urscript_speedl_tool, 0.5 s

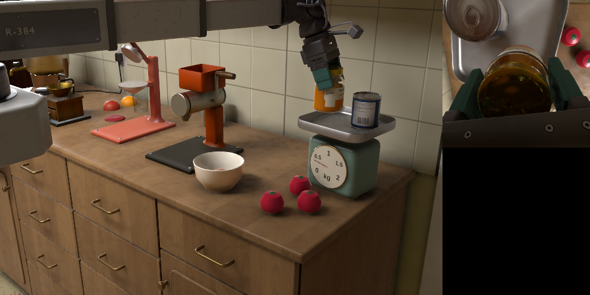R 265 268 1169, 32 93 -19, -50 0 -86, 69. Camera 554, 0 35 94, 100 1 0

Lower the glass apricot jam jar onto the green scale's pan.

speedl(in_tool([-0.029, 0.000, 0.077, 0.00, 0.00, 0.00]), a=5)
rq_move(94)
